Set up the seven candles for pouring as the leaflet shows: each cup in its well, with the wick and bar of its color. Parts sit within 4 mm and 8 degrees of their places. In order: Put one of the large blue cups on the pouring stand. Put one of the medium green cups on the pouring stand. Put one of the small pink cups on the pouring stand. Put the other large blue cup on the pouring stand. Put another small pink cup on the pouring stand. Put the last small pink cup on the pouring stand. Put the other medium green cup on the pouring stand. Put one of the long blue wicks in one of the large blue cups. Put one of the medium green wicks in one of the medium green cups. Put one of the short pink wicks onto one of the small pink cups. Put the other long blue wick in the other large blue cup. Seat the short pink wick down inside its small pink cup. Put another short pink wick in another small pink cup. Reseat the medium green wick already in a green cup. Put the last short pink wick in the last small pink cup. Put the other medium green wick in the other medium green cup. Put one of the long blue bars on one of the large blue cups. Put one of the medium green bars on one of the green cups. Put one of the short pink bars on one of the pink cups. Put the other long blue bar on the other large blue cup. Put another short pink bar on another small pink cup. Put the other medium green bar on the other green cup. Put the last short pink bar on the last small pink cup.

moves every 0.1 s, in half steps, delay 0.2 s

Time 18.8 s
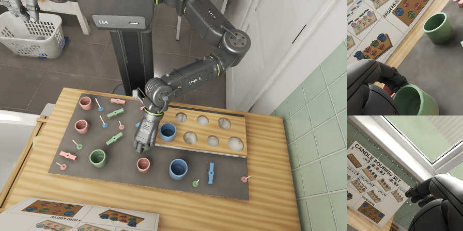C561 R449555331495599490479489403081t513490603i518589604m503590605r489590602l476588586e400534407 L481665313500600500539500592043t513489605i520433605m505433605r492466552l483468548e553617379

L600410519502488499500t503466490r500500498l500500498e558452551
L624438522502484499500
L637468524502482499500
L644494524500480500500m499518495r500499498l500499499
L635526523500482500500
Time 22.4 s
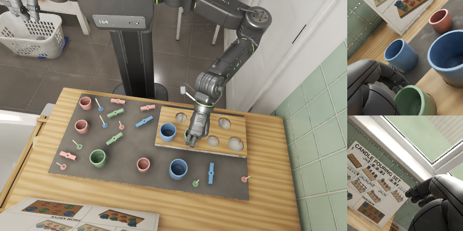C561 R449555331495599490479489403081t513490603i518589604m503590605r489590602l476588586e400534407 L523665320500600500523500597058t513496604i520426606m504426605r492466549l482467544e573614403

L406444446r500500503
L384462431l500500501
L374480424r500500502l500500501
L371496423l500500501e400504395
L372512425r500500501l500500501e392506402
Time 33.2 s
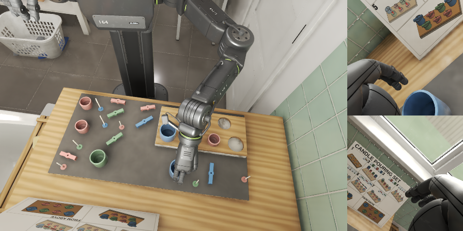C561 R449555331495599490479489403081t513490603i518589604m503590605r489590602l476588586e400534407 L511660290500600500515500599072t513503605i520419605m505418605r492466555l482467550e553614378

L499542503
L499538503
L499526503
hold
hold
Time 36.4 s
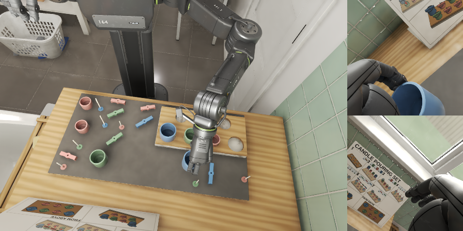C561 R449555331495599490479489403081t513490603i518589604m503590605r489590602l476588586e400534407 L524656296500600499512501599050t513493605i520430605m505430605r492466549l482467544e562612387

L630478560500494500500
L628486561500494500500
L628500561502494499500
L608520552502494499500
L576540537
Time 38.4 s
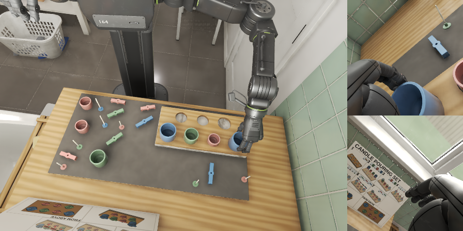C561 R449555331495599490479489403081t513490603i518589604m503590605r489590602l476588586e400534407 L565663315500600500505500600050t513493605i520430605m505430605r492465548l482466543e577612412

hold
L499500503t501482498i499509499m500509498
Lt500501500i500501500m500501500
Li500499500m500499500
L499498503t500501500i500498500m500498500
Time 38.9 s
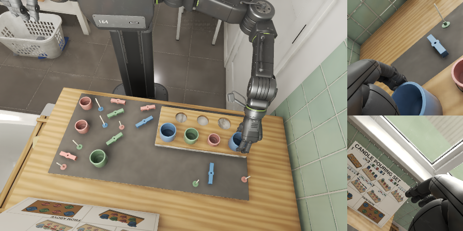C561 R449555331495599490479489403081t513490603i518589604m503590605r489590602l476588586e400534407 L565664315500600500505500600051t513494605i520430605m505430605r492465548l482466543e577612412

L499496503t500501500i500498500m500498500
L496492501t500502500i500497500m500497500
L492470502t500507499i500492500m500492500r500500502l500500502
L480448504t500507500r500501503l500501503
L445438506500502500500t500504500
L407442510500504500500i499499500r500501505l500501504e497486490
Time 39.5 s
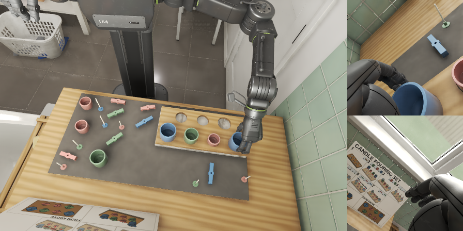C561 R449555331495599490479489403081t513490603i518589604m503590605r489590602l476588586e400534407 L564663315500600500505500600061t513498604i521424606m505425605r492465548l482466544e577612412

L374458514500506500500e494488481
L361474516500506500500t500499500l501500503e489494470
L354488516500506500500e484500461
L350496517500508500500r500500501e479504452
L350500517500508500500e475504447
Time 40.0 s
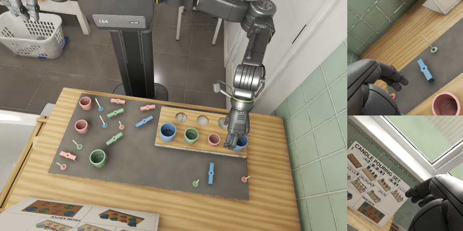C561 R449555331495599490479489403081t513490603i518589604m503590605r489590602l476588586e400534407 L548653316500600500508500600069t513502604i520420605m505420605r492467554l482467549e576609410

L350502517500510500500
L350500517500510500500
L348500518501510502500
L348500518501510502500
L348500518501510502500e440508420
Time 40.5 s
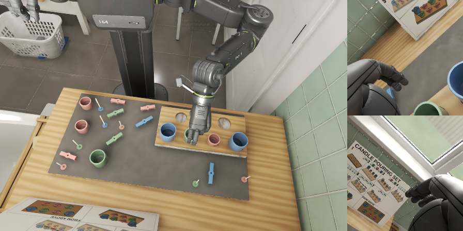C561 R449555331495599490479489403081t513490603i518589604m503590605r489590602l476588586e400534407 L519653319501600500513500599069t513502604i520420605m505420605r492467555l482467550e571610399

L350502517500510500500e433506420
L350502517498510501500e422494417
L350500517498510501500e414474418
L350500517500510500500e405450418
L350500517500510500500e395446424
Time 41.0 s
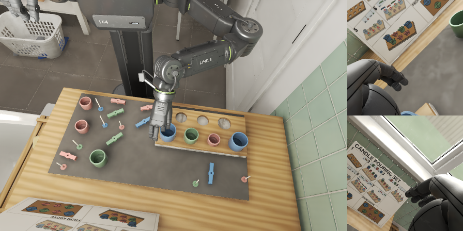C561 R449555331495599490479489403081t513490603i518589604m503590605r489590602l476588586e400534407 L489654322500600500519500598069t513502604i520420605m505420605r492467555l482467550e559612384

L351502519500510500500e391446431
L353502519500508500500e378456437
L352500517498508501500e372466446
L352504517498508501500e369468455
L353510519498508501500e365480464
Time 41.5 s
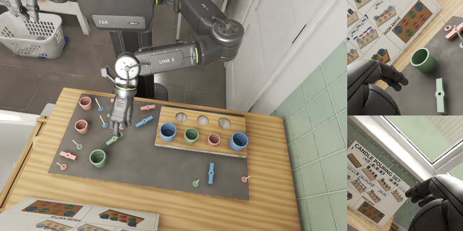C561 R449555331495599490479489403081t513490603i518589604m503590605r489590602l476588586e400534407 L460654325500600500526500597069t513502604i520420605m505420605r492467555l482467550e539603369

L357522517e366500473
L367536516501506502500e373520481
L399552513e402536489
L438562509e436538495
L470548505e466530498
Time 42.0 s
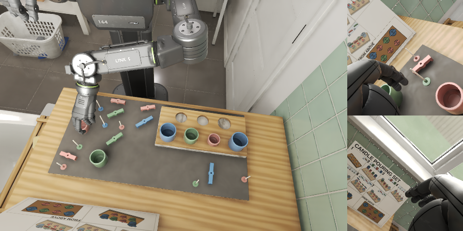C561 R449555331495599490479489403081t513490603i518589604m503590605r489590602l476588586e400534407 L431657328501600500530500595069t513502604i520420605m505420605r492467555l482467550e512599362

L490530503498500501500e487518500
Le496512499
L501502502498500501500
hold
hold
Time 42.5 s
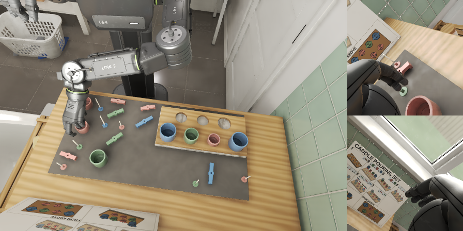C561 R449555331495599490479489403081t513490603i518589604m503590605r489590602l476588586e400534407 L423666329500600500531500595069t513502604i520420605m505420605r492467555l482467550e504604361

hold
L503514503
L504526505
L504536505
L503534503
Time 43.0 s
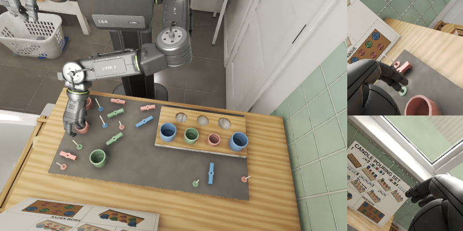C561 R449555331495599490479489403081t513490603i518589604m503590605r489590602l476588586e400534407 L423667329500600500531500595069t513502604i520420605m505420605r492467555l482467550e504605361

hold
L501512502
hold
hold
hold
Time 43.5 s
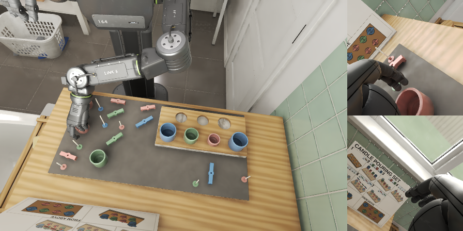C561 R449555331495599490479489403081t513490603i518589604m503590605r489590602l476588586e400534407 L423672329500600500531500595069t513502604i520420605m505420605r492467555l482467550e504609361

hold
hold
L503498503
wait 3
L501500502
hold
hold
Lt500495500i500504500m500505500
hold
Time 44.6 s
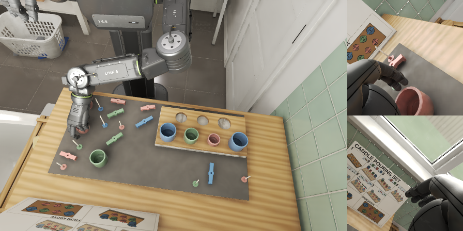C561 R449555331495599490479489403081t513490603i518589604m503590605r489590602l476588586e400534407 L424672329500600500531500595069t513502604i520420605m505420605r492467555l482467550e504609361

Lt500495500i500504500m500505500
Lt499495500i500504500m500505500
Lt499495500i500504500m500505500
Lt500495500i500504500m500505500
Lt500496500i500504500m500505500
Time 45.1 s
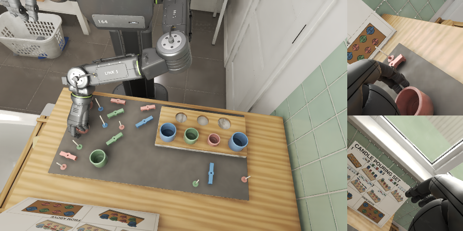C561 R449555331495599490479489403081t513490603i518589604m503590605r489590602l476588586e400534407 L424672329500600500531500595056t513495604i520426605m505427605r492467555l482467550e504609361

Lt500496500i500504500m500505500
Lt500496500i500504500m500505500
Lt500496500i500505500m501505500
Lt500496500i500505500m501505500
Lt500496500i500505500m500502500
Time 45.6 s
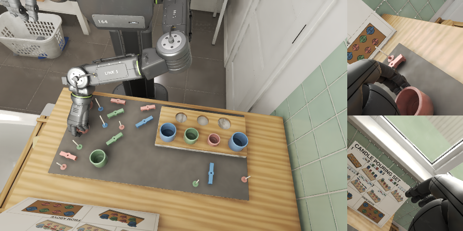C561 R449555331495599490479489403081t513490603i518589604m503590605r489590602l476588586e400534407 L424672329500600500531500595043t513489604i520432605m505434605r492467555l482467550e504609361

Lt500499500i500501500
Lt501487498i500505499m500506498r500499499l500500499
Lt502474494i499511498m500512496r500500498l500500498
Lt503467490i499516497m500515495r500500497
L501484502m499515495l501500498
L501458502t503468489i498518496m499517494r500500498l501500498e506474498
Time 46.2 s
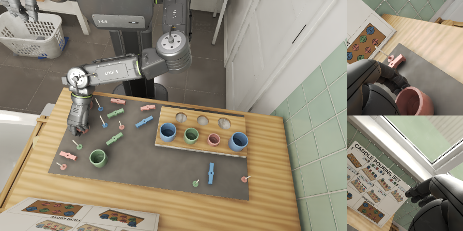C561 R449555331495599490479489403081t513490603i518589604m503590605r489590602l476588586e400534407 L424672329500600500531500595037t513486604i520435605m505437605r492466554l482467549e504609361

L507424502r500500498e513452500
L516396503r500500498l500500498e526436502
L540388508e548434506
L573398513500498500500r500500498l500500498e575432512
L606422517e603430522
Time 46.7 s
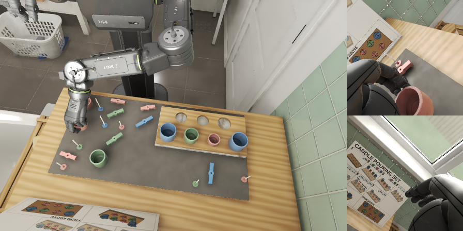C561 R449555331495599490479489403081t513490603i518589604m503590605r489590602l476588586e400534407 L424663329500600500531500595036t513485604i521435605m505437605r492467551l483467546e506603361

L629448518502496499500e621440532
L641472521502496499500e628460540
L645488522502496499500r499499499l500499499e634482548
L645498522502496499500e635498556
L645502522502496499500e632504566
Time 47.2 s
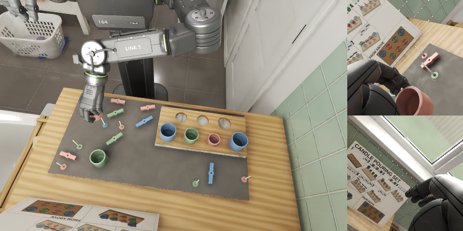C561 R449555331495599490479489403081t513490603i518589604m503590605r489590602l476588586e400534407 L444649332499600499530501596036t513485604i521435605m504437605r492467549l483467544e525591365

L645504522501494497500e628508575
L646504524501494497500r500499499l500499500e623514585
L646504524e620524597
L646506524502494499500
L645510522
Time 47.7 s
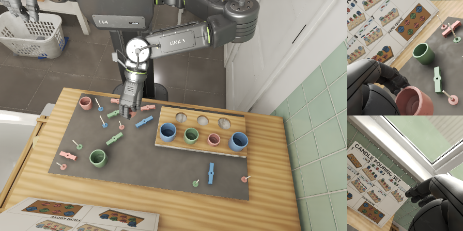C561 R449555331495599490479489403081t513490603i518589604m503590605r489590602l476588586e400534407 L472649336499600499527501596036t513485604i521435605m504437605r491466548l482466543e551591378

L645514522
L641526521501496497500
L632542520
L606560517
L571570512499498498500
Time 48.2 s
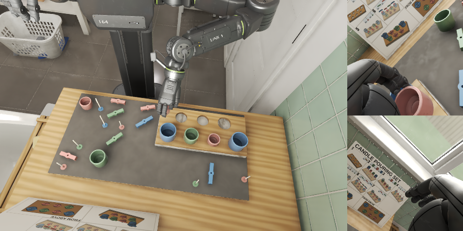C561 R449555331495599490479489403081t513490603i518589604m503590605r489590602l476588586e400534407 L501651339499600500524500597036t513485604i521435605m504437605r492465547l482465543e572598401

L538562507
L514540504
hold
Li497519495r500499500
hold
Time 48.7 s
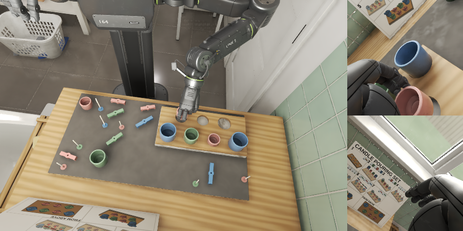C561 R449555331495599490479489403081t513490603i518589604m503590605r489590602l476588586e400534407 L516663341500600500523500597036t513485604i521435605m504437605r492465547l482465543e577604412

hold
hold
hold
L496498501
hold
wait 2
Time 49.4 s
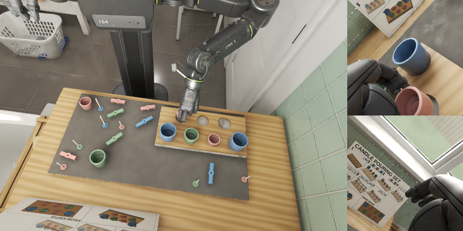C561 R449555331495599490479489403081t513490603i518589604m503590605r489590602l476588586e400534407 L516663341500600500523500597036t513485604i520436605m504437605r492464547l482465543e577604412

L496504501
L494512502t502468490m501517495l500500499
L494520502
L494524502
L496522501e496500493
L496518501
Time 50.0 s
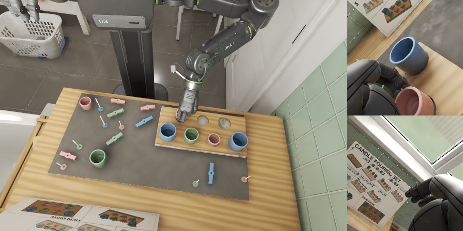C561 R449555331495599490479489403081t513490603i518589604m503590605r489590602l476588586e400534407 L515666341500600500523500597036t513485604i520436605m505438605r492464547l482465543e577605412

L497512503
hold
hold
Lt505467489i498517496
hold
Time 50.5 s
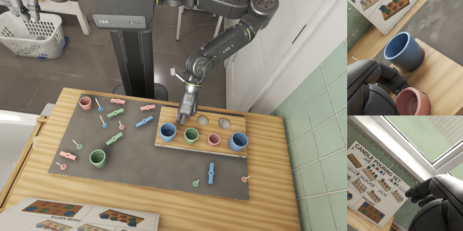C561 R449555331495599490479489403081t513490603i518589604m503590605r489590602l476588586e400534407 L515669341500600500523500597036t510486604i520437605m505438606r492464547l482465542e577605411

hold
L499500503t503482497i498509499m500509498
Lt499500500i499500500m500501500
Lt500501500i500499500m500499500
L499498503t499501500i500499500m500498500
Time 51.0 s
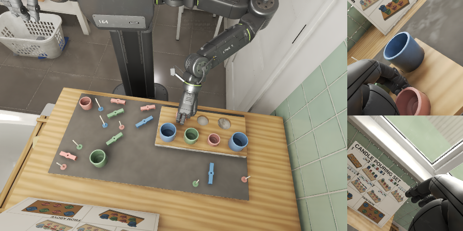C561 R449555331495599490479489403081t513490603i518589604m503590605r489590602l476588586e400534407 L515669341500600500523500597037t511486605i520436605m505437606r492464547l482465542e577605410

L499496503t500501500i500498500m500498500
L496492501t500502500i500498500m500498500
L490472503t501507500i500491500m500493500r500500501l500501502
L480452504t501509500i500490500m500491500r500502505l500501504
L447440510t501506500i500493500m500492499
L410440515500502500500t501502500i500499500m500496499r500501503l501501505
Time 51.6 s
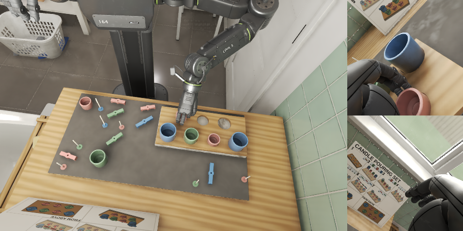C561 R449555331495599490479489403081t513490603i518589604m503590605r489590602l476588586e400534407 L515668341500600500523500597046t511491605i520431605m505433606r492464547l482466543e577605411

L380454518r500500502e456470411
L364470519500504500500r500500502l501501503e440470393
L358484521500504500500e419474383
L355492524r500500502l500500501
L355496524500506500500
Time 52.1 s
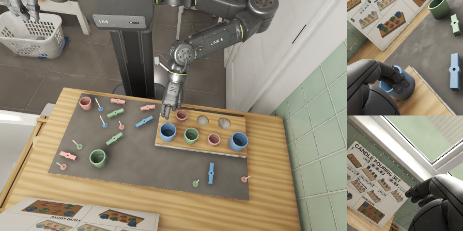C561 R449555331495599490479489403081t513490603i518589604m503590605r489590602l476588586e400534407 L499658343500600500524500597058t512496605i520425605m505425605r492466553l482467549e571600399

L353498525e380480389
L353500525501506502500r500500501e364456400
L352498523e347430413
L355500524501506502500e338428431
L357500524e337430448
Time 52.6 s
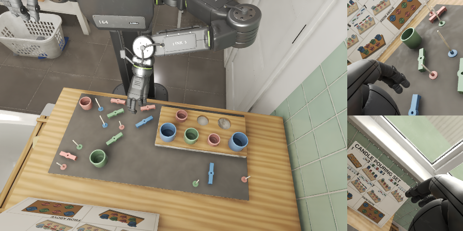C561 R449555331495599490479489403081t513490603i518589604m503590605r489590602l476588586e400534407 L470657348501600500527500596058t512496605i520426605m505425605r492466555l482467550e550596376

L357502524498506501500e339454460
L358504523e346480470
L358512523498504501500e352506477
L367522523e363528484
L397538518e396540488
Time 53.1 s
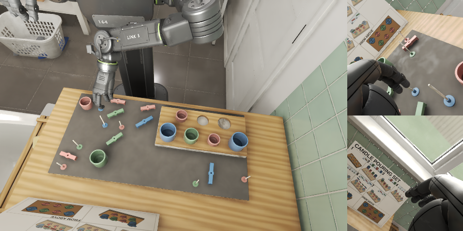C561 R449555331495599490479489403081t513490603i518589604m503590605r489590602l476588586e400534407 L442658352500600500530500596058t512496605i520426605m505425605r492466556l482467550e518584365

L431548513e434554489
L467542508e468550491
Le492532494
hold
hold
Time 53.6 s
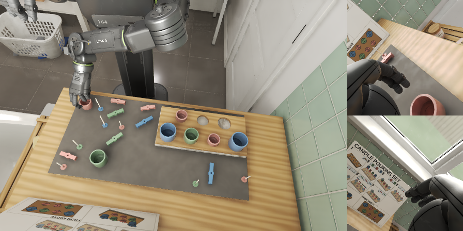C561 R448555331495599490479489403081t513490603i518589604m503590605r489590602l476588586e400534407 L422665355501600500531500595058t512496605i520426605m505425605r492466556l482467550e498591363

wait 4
L503500501
hold
hold
hold
L501514502500502500500
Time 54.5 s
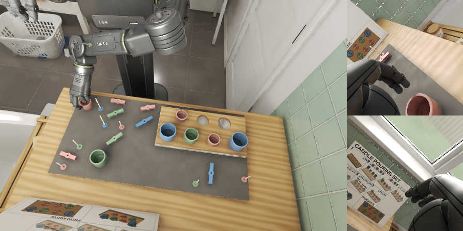C561 R449555331495599490479489403081t513490603i518589604m503590605r489590602l476588586e400534407 L422666355500600500531500595058t512496605i520426605m505425605r492466556l482467550e498593362

L499526503e505530494
L499534503e504548492
L501534502e508546493
Le505534496
hold
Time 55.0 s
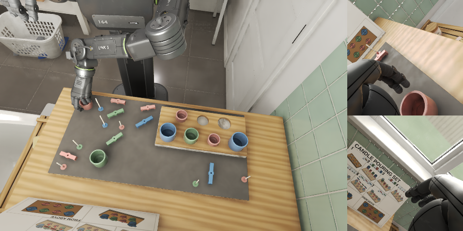C561 R449555331495599490479489403081t513490603i518589604m503590605r489590602l476588586e400534407 L422670355500600500532500595058t512496605i520426605m505425605r492466556l482467550e498596362

L501502502
hold
hold
Lt500496500i500505500m500505500
hold
Lm500505500
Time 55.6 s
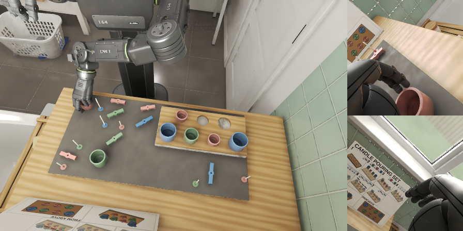C561 R449555331495599490479489403081t513490603i518589604m503590605r489590602l476588586e400534407 L422672355500600500531500595058t512496605i520426605m505425605r492466556l482467550e498600361

Lt500496500i500505500m500505500
Li500505500m500505500
Lt500496500i500505500m500505500
Lt500496500i500505500m500505500
Lt500496500i500506500m500505500
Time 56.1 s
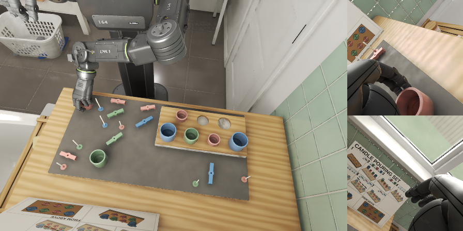C561 R449555331495599490479489403081t513490603i518589604m503590605r489590602l476588586e400534407 L422672355500600500531500595044t512490605i520434605m505434605r492466556l482467550e498600361

Lt500501500i499500500m500505500
Lt501494499i499503499m500502499
Lt502480496i499509498m500507497r500500498l500500498
Lt502474495i499512498m500509497l501500498
Lt502477495i499512498r500500497
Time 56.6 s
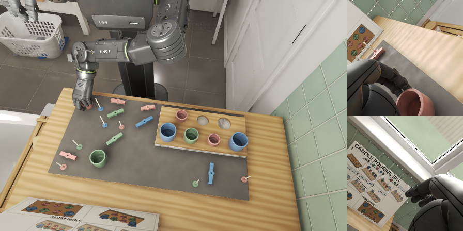C561 R449555331495599490479489403081t513490603i518589604m503590605r489590602l476588586e400534407 L422672355500600500531500595039t512489605i520437605m505438605r492466555l482467550e498600361

Lt502476495i498514497m499511497l501500498
Lr500500498
Lr500500498l500500498
L501484502e501480502
L501460502r500500498l500500498e497456505
L503424501e505420511
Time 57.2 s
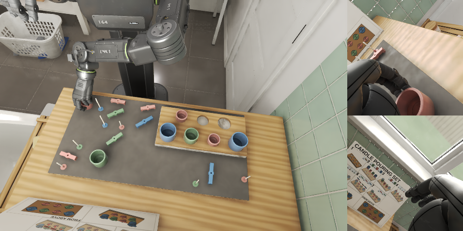C561 R449555331495599490479489403081t513490603i518589604m503590605r489590602l476588586e400534407 L422672355500600500531500595036t513487605i520437605m505439605r492466552l483467547e498600361

L504392501t501476494i499513497r500500498l500499498e508388520
L525380499e531386526
L555384495500498500500t502473493i499515497m500512497r500499498e567400527
L591410490t502470491i499517496m500513496l500499499e603430527
L619440486502496499500t503467490i498518496m500515495e627458525
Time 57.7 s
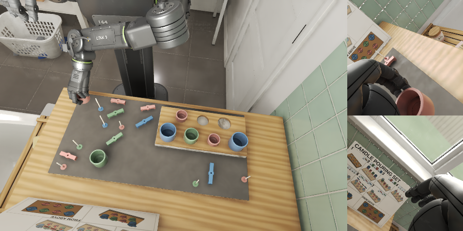C561 R449555331495599490479489403081t513490603i518589604m503590605r489590602l476588586e400534407 L423658354500600500532500595036t512487604i520437605m505439605r492466549l482467544e500585364

L637470483502494499500i498518495r499499499e639480528
L645490482l500499499e643496535
L647504481500492500500r500499499e643508543
L646510484e642516552
L646514484501492497500e642526560
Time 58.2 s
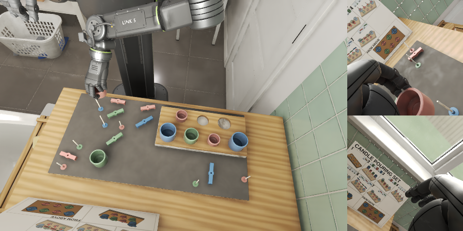C561 R449555331495599490479489403081t513490603i518589604m503590605r489590602l476588586e400534407 L444646351499600500529500596036t512487605i520438605m505439605r491465547l482465543e523576369

L646516484501492497500e639538570
L645516482501490497500e634544580
L645516482e623544592
L645514482499492498500e613542601
L644514485499492498500e600542607
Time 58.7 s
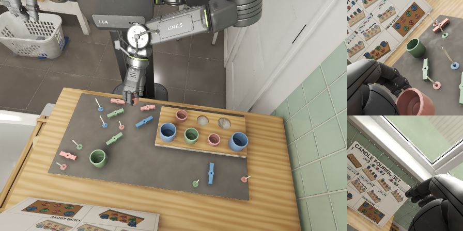C561 R449555331495599490479489403081t513490603i518589604m503590605r489590602l476588586e400534407 L473649347499600500524500597036t512487605i521438605m505439605r492465547l482465542e551581381

L644514485499490498500e588548609
L643514483500492500500e576558610
L643516481500492500500e565564608
L643518481500492500500
L641522483
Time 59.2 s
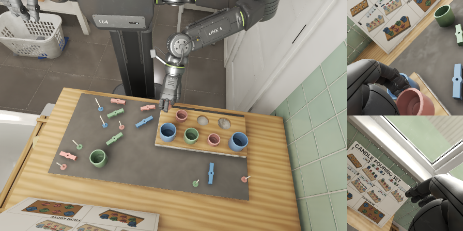C561 R449555331495599490479489403081t513490603i518589604m503590605r489590602l476588586e400534407 L502652343499600500519500598036t512487605i521438605m505439605r492465547l482465542e571591403

L639528484499494498500
L619540486
L587552492
L551548495
L523534499t505467489i497518495r499499500
